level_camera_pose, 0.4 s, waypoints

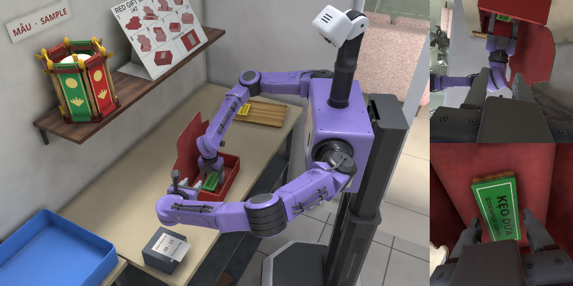R -46 1111 1137, 5 99 13, -93 0 38, 68. L -111 940 933, 26 37 89, -96 0 28, 41. Base. Camera 1947, -2 63 78, 100 3 0
R489778534505599513407500538068 L472735483526537589404500528041 B500500500

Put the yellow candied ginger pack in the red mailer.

R491760542 L473735483
